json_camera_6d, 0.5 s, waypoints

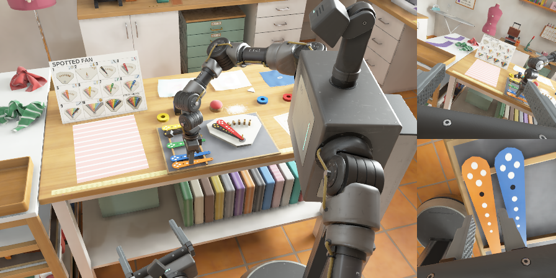R -78 82 1596, -5 76 65, -26 -63 73, 33. L -128 212 789, -49 -50 71, 86 -39 32, 110. Camera 1152, 1 -76 -65
{"right": {"position": [-0.078, 0.082, 1.596], "rotation": [-0.965, 0.133, -0.228, -0.259, -0.634, 0.728], "gripper": 0.033}, "left": {"position": [-0.128, 0.212, 0.789], "rotation": [-0.116, -0.773, -0.624, 0.865, -0.387, 0.319], "gripper": 0.110}}

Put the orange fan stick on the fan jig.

{"right": {"position": [-0.079, 0.095, 1.608], "rotation": [-0.962, 0.132, -0.239, -0.268, -0.630, 0.729], "gripper": 0.033}, "left": {"position": [-0.128, 0.212, 0.789], "rotation": [-0.116, -0.772, -0.625, 0.864, -0.388, 0.320], "gripper": 0.110}}
